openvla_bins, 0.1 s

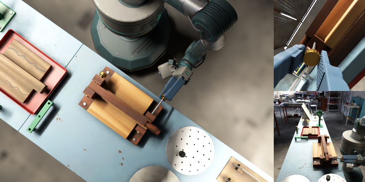R 111 25 1267, -59 78 -20, -34 -1 94, 29. Base. Camera 1314, 0 -9 -100

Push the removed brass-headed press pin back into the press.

128 128 128 128 128 128 55 128 128 128
